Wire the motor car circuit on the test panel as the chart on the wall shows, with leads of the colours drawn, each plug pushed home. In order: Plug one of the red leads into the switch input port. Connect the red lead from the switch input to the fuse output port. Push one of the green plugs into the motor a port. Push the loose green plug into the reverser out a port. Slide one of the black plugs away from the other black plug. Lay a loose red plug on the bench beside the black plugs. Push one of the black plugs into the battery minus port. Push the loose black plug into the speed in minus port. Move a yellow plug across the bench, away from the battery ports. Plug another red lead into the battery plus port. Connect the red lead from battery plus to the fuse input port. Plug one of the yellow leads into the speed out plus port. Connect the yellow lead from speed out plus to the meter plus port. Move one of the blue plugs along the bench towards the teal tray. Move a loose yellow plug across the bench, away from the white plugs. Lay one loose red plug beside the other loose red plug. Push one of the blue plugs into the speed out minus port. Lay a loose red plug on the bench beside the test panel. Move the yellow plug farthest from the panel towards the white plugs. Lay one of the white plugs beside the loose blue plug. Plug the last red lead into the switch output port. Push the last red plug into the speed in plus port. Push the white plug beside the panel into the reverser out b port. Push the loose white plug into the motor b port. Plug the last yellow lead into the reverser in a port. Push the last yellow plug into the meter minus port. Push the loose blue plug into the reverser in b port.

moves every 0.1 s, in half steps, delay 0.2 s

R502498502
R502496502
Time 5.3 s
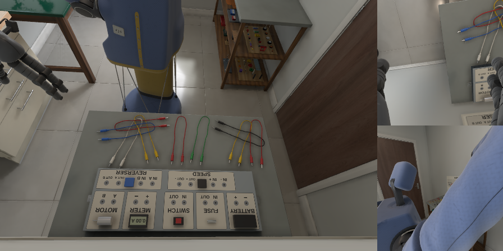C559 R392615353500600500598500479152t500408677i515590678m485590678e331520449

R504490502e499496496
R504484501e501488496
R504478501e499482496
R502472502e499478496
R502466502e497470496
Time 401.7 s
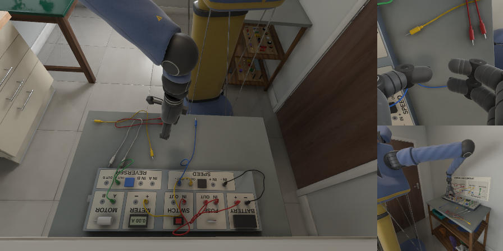C559 R496658346492600504525498597020t500478659i515520660m485521660e417522384

R503496510502476502500e509494493
R501496520505450505500e511490489
R503496523505440505500e511494489
R501500524508440503500e507496493
R501500524510440503500e509498491
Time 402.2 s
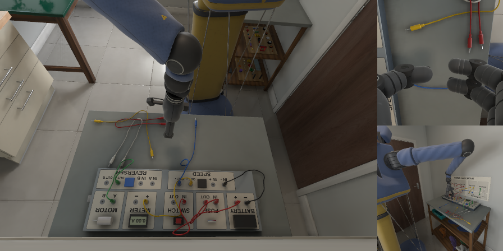C559 R496658348489599504501496600020t500478659i515520660m485521660e419520382

R501500524510442503500e509496491
R501500524509442505500e516494486
R501500524509440505500e516494486
R501500524512442504500
R501502524514442504500
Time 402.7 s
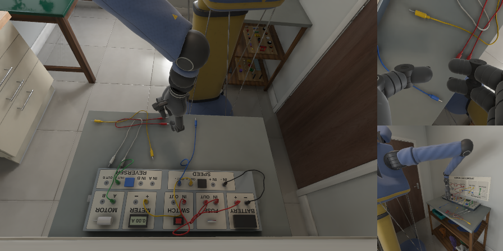C559 R496659354484599504452488587020t500478659i515520660m485521660e423518379

R501504524514442504500
R501504522514442504500
R501506522514442504500e516498486
R501508524514442504500e522496483
R501510522516444504500
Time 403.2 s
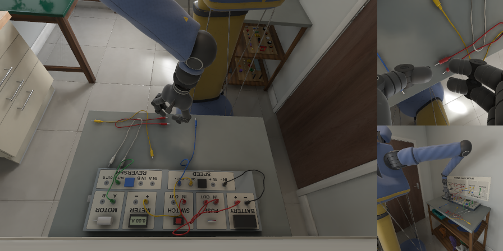C559 R495661360477597505411477539020t500478659i515520660m485521660e427518375

R501512520518444504500
R501516520518442502500
R502520518518442502500
R502520516518444502500e529508480
R502522514520444503500
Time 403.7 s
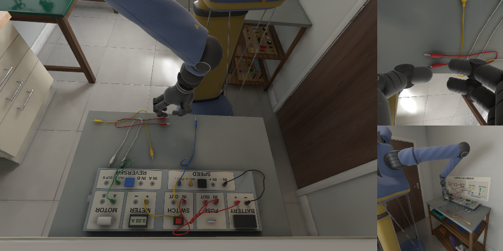C559 R495664365471596505405472488020t500478659i515520660m485521660e434518370

R501524510520444503500
R501526508520444503500
R503528508520446503500
R503532508520450503500e535520478
R501546510514466502500e533530480
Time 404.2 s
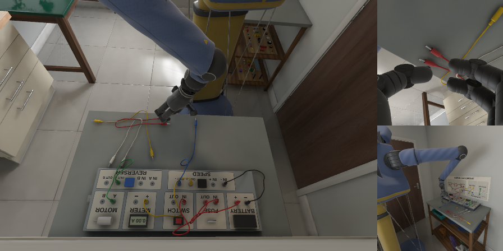C559 R495673368465594506431479431020t500478659i515520660m485521660e443521364

R501558510506484501500e518544488
R501560510502492500500e498560500
R501552508e483564510
R499528504e482544512
Re489514507
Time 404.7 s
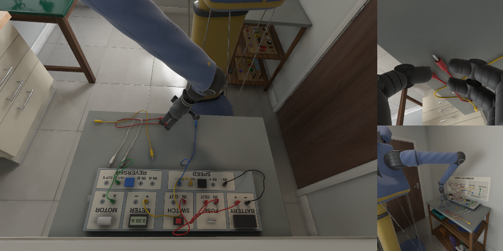C559 R495687370462592507449485416020t500478659i515520660m485521660e450532359

hold
hold
R502498502
R498500504
R493502505
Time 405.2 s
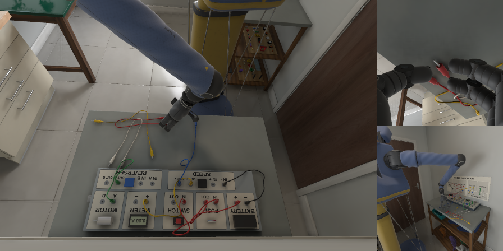C559 R495690370462592506448485416020t500478659i515520660m485521660e449537360

R493502505
R493502505
R493504505
R493504505500498500500
R493502505
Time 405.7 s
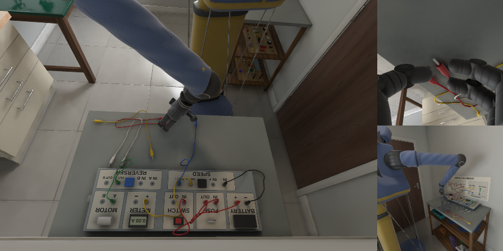C559 R493691371462592506448485416020t500478659i515520660m485521660e447537361

R493502507
R491504507
R493504505
R496506503
R498506504
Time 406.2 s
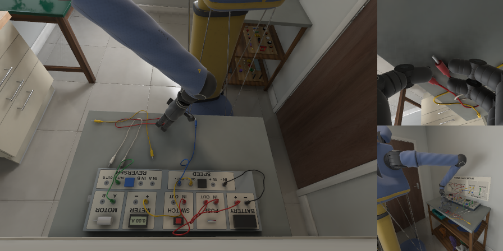C559 R490693372462592506449485415020t500478659i515520660m485521660e445538362

R498508504e491514507
R498508504e484522512
R497508506e480526516
R497506506e478520515
R502496502e498500502
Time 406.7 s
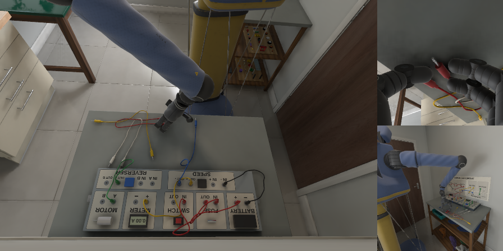C559 R489696372462592506449485415020t500478659i515520660m485521660e444541363

R502496500m500500501e502496498
hold
hold
hold
hold
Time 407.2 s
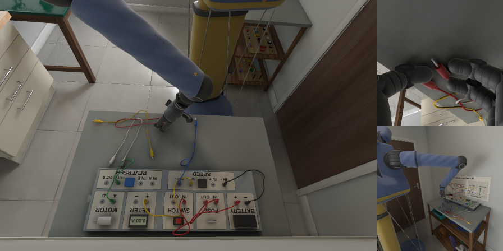C559 R489696372462593506449485415020t500478659i515520660m485521660e442543364

hold
Rt500501500m500499500
Rt500505500i500496500m500495500
hold
R502498502t500504500i500495500m500495500
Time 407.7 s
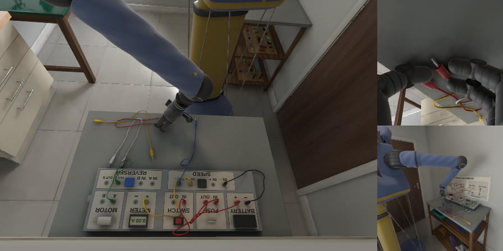C559 R489696372462593506449485415019t500479659i515520660m485520660e442543364

Rt500503500i500495500m500495500
Rt500498500i500495500
Ri500495501m500496501
Ri500496501m500496501
Ri500495500m500496501
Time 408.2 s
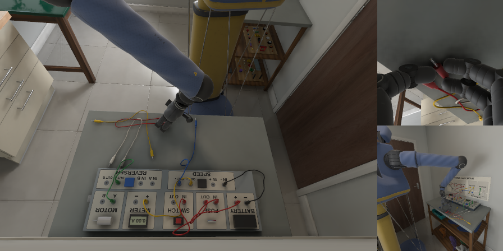C559 R489696372462593506449485415008t500482659i515513660m485513659e442543364

Rt500501500i500498500m500499500
Rt500506498i500497499m500498499
Rt500509496i500495497m500496497
Rt500511494i500493496m500494496
Rt500508496i500492496m500495498
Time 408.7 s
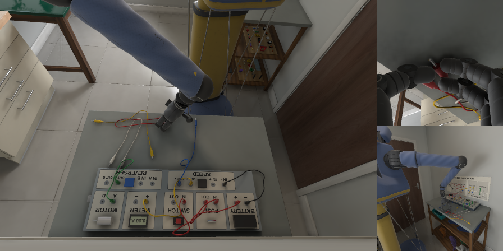C559 R489696372463593506449485415003t500483658i515509660m485508659e442543364

Rt500508496i500491495
R500496502t500507497m500500502
R499488504
R498478504t500506497m500502502
R496468501t500504498i500491495m500503502
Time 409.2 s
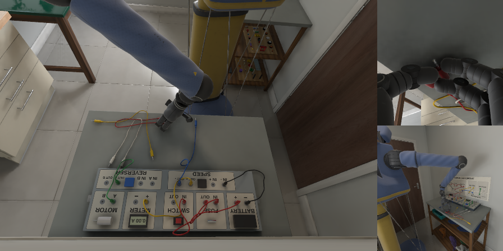C559 R489696372463593506449485415000t500486657i515510660m485503657e442542364

R496462501
R498458502
R500466502
R500484502
R502494502
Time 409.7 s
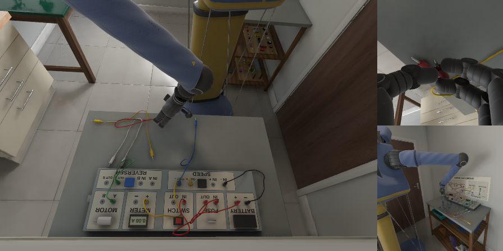C559 R487686372463593506449485415000t500486658i515510660m485504658e438537366

hold
hold
Ri500491494m500502502
hold
R493488491
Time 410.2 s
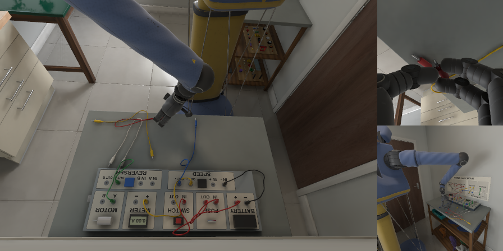C559 R487685372463593506449485415000t500486658i515510660m485504658e438536367

R482470471
R472456454500510500500
R465448445500524500500e462462525
R460446438500538500500e464462528
R456448436500550502500e464472528
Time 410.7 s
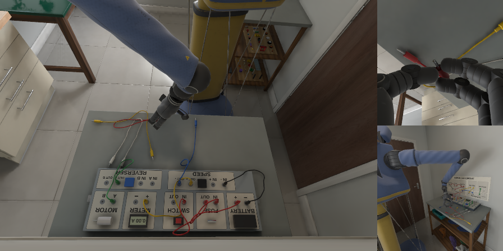C559 R484680366463593507447485417000t500486658i515510660m485504658e433532370

R452456435500556502500e471482524
R448464437500558502500i500490493m500502502e473490523
R447470441500558500500e479496520
R447476445500558500500i500489493
R442482446500558502500t500505497i500489492m500501501
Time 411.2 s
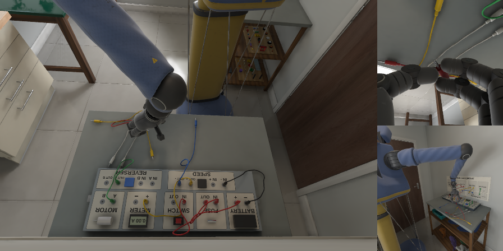C559 R469667347472593525412485455000t500486658i515510660m485505658e424524377

R440486450498558502500t500506497i500488492
R437492456498560502500t500507496i500487491m500500501
R430496463500560502500
R427502468500558502500e487520510
R427506472498560502500e486518514
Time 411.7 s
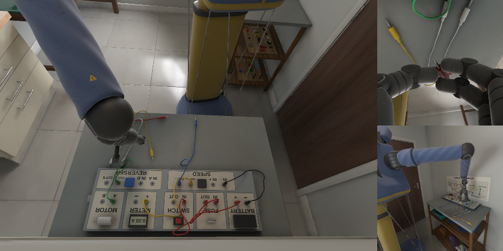C559 R452664333490592537402485510000t500486658i515510660m485504658e419526382

R422512478498560502500
R420518482498558500500
R421528484498556500500
R421538488498554502500
R425548488498548502500
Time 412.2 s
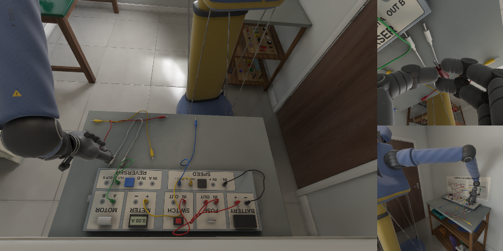C559 R432669325511592537423485562000t500486658i515510660m485504658e413531388

R426556493498538502500
R436560494498524502500
R448558497
R468552500
R486546502i500487490m500502501
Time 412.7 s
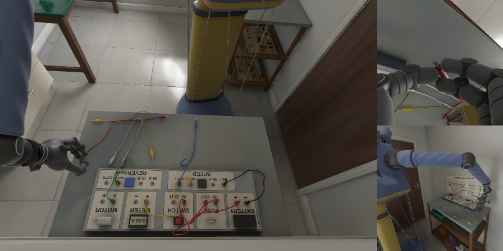C559 R413683322523592531449484584000t500486658i515510660m485504658e414543388

R496532503
hold
Rt500505497i500488491m500503502
Rt500503498i500489492m500504503
R504496502498500500500
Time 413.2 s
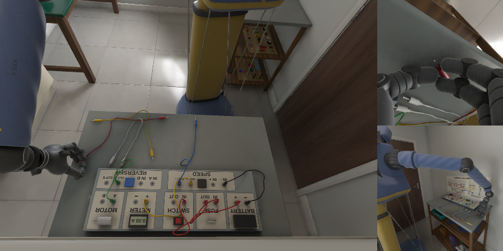C559 R408694321523592531449484585000t500486658i515510660m485504658e419551385

hold
hold
R503496504
Ri500490493m500500501
R501496504
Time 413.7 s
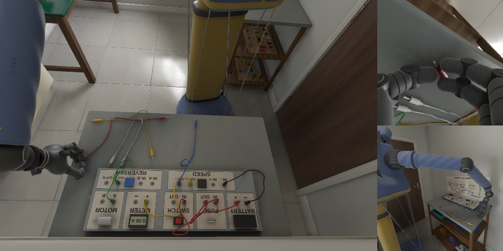C559 R408694321523593530449485585000t500485658i515509660m485507660e418551385

R501500504
R501504504
R504506502
R504504502
R501504504
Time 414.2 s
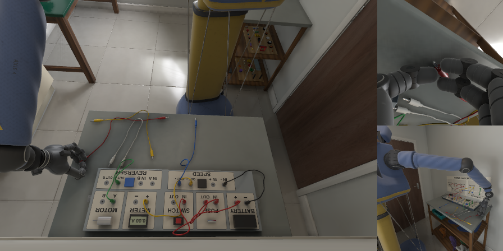C559 R408694321523593530449485585000t500485658i515509659m485507660e418552385

R501494504t500505498i500489493m500500499
Rt500506498m500499500
R501496504
Rm500497497
hold
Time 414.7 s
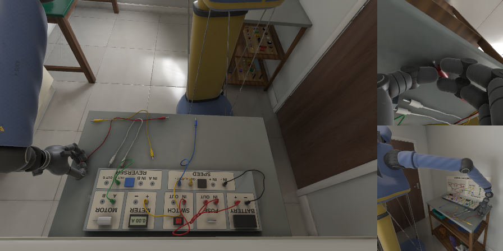C559 R408695321523593530449485585000t500485658i515509660m485506660e419552385

hold
Rt500504498i500491494
R501494504t500501499i500497498m500500501
Rt500499500i500501500m500502501
Rt500498500i500502500m500503501
Rt500496500i500504500m500505501
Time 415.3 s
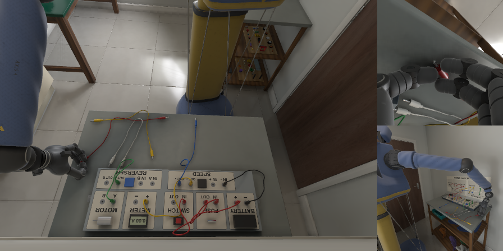C559 R408695321523593530449485585000t500486658i515510660m485503657e419552385

Rt500495500i500505500m500505500
Rt500492500i500510500m500514501
Rt500495500
Rm500510502
hold
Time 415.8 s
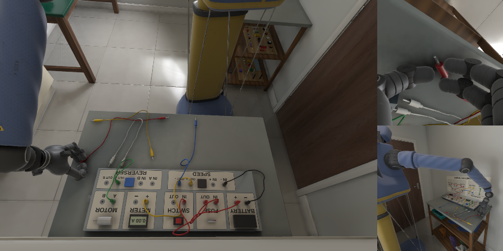C559 R408695321523593530449485585012t500479658i515516660m485511658e419552385

hold
hold
hold
hold
R501494504
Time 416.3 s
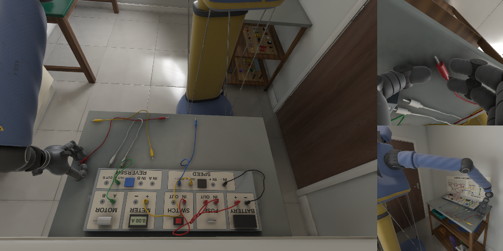C559 R408695321523593530449485585022t500477658i515521660m485521660e419552385

R501490504
R501482504
R503472504
R503460504
R501446504
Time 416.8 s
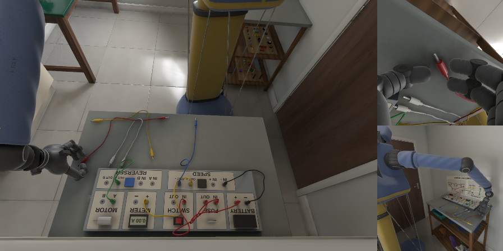C559 R408693321523593530449485585022t500477658i515521660m485521660e418551385

R501432504
R503422504
R501424504
R501452504502500498500
R501484504
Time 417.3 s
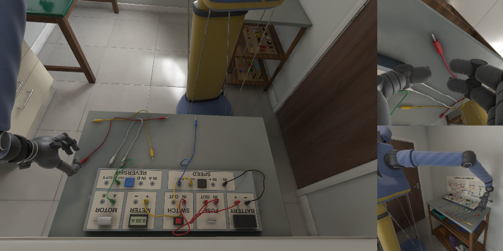C559 R408676321522593529449486585022t500477658i515521660m485521660e412541390

hold
hold
R504470513502502502500t500501500i500499500
R505444521501508504500
R505444525502524512500
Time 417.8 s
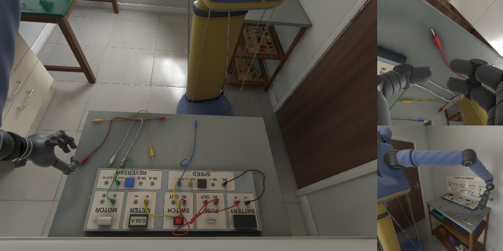C559 R408672321523593530449485585022t500477658i515521660m485521660e411539391

R505458527508540519500
R507468527509550523500
R508476529507554525500
R508482533507554525500
R508484535505554523500e480492530
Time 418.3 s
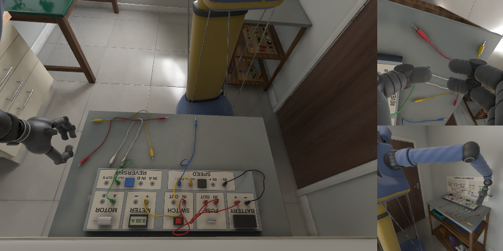C559 R409661327518594528477476594021t500477658i515521660m485521660e402533402

R508486533503554523500
R508488533503556523500
R508492533503556523500
R508494531501554522500
R508494531501556522500
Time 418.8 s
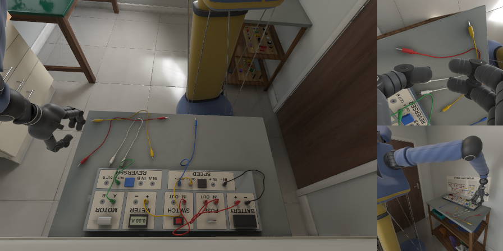C559 R410658336509597524539474589021t500477658i515521660m485521660e394531415

R506494533499556522500
R506494531497556522500
R508496531497556520500
R508496529497556520500
R506496529495556520500
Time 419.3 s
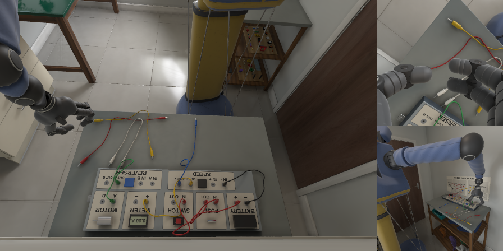C559 R411657344500598520583488555021t500477658i515521660m485521660e389532424

R506498529493556519500
R506498529493556519500
R508498529491556519500
R508500529490556519500
R506502531490556517500
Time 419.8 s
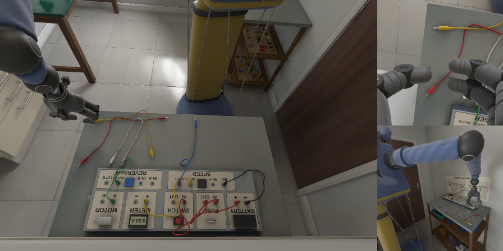C559 R412657351492598517600507504021t500477658i515521660m485521660e386532431

R506502529490558517500
R506502529488558517500
R506504529488556517500
R506506529486556516500
R507508527484556516500
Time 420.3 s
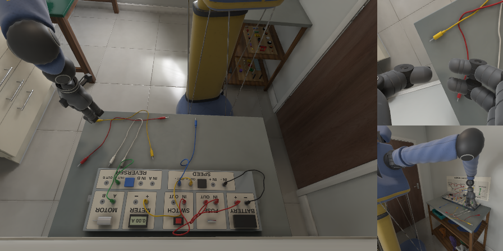C559 R413659359484598513584520450021t500477658i515521660m485521660e384533437

R507512527484554516500
R507514527484554514500
R507516525482556514500
R505520523480556514500
R505522521478554513500
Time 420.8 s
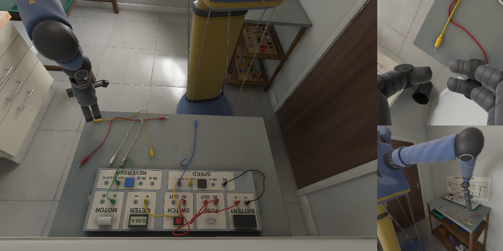C559 R415663365476597509543519412021t500477658i515521660m485521660e383533440

R506526519478554513500
R504528513478554511500e505502480
R503530510476554511500e507500479
R505532507474554511500
R505536511477548509500
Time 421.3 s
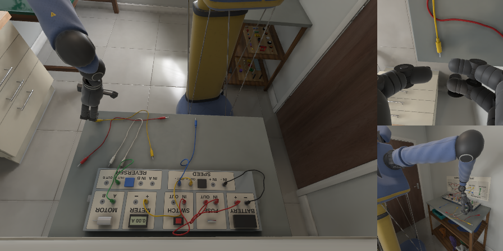C559 R415671369468595505491502400021t500477658i515520660m485521660e384534438

R502546512483534508500
R503554510489520505500
R503554508494510501500
R501548506
R501526504
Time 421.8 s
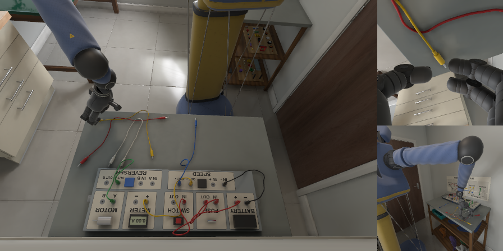C559 R415684371462592502459485410021t500477658i515520660m485521660e387537431

hold
R504496502
hold
hold
hold
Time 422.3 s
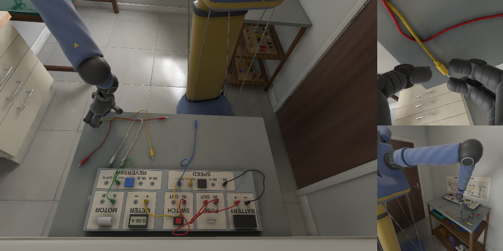C559 R416690372462593501458484410021t500477658i515520660m485521660e388539428

hold
R502496500
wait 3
R500498502
R496500503
R493502505
R493504505
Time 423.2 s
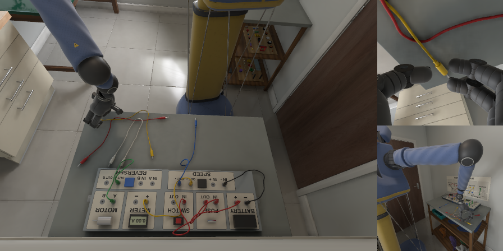C559 R415690371462593501458484410021t500477658i515520660m485521660e388539428

R493504505500498500500
R493502505
R493502505
R491504505
R491504505
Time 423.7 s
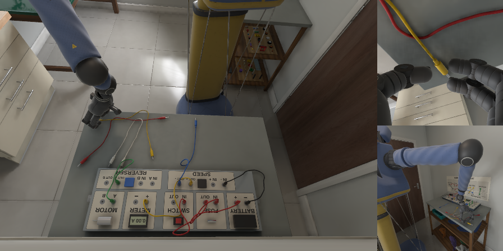C559 R413692372462593501459485410021t500477658i515520660m485521660e387539429

R493502505
R496502503
R496504503
R498506504
R498508504
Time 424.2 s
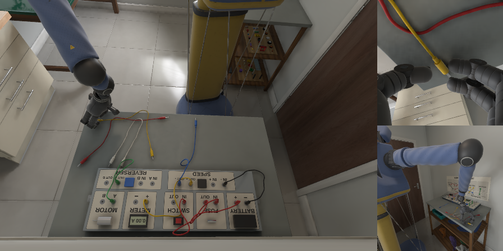C559 R411693373462593501459485410021t500477658i515520660m485521660e387539430

R498508502
R498506502
R498504504
R502496502
Rt500500501
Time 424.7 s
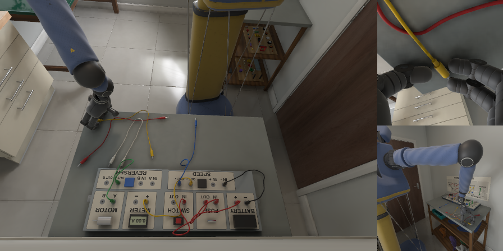C559 R410696373462593501459485410021t500478658i515520660m485521660e387540430

hold
hold
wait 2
Rt500505500i500495500m500495500
R501498504
Ri500495500m500495500
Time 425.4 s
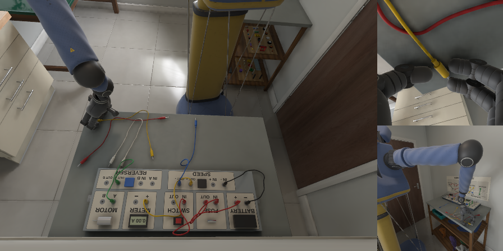C559 R410696373463593501459485410020t500478658i515520660m485521660e387540430

Rt500503500i500496500m500495500
Rt500503500i500496500m500495500
Rt500503500i500496501m500495500
Rt500504500i500496501m500495500
Rt500504500i500496501m500495500
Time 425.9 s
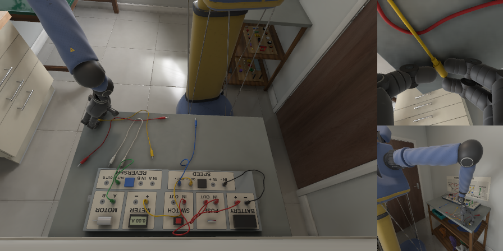C559 R410696373463593501459484410006t500484659i515514659m485513660e387540430

Rt500504500i500499501m500496500
Rt500501498i500498499m500499499
Rt500504496i500495497m500497497
Rt500507494i500492496m500495496
Rt500508495
